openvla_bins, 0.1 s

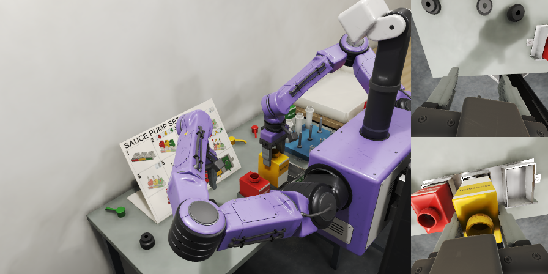R 236 72 1300, 6 84 54, 73 -41 54, 58. L -14 148 1073, 7 84 54, 87 -31 37, 68. Base. Camera 925, -7 -84 -54

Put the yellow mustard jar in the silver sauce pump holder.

128 130 130 128 128 128 146 128 128 128 128 128 128 184 128 128 128
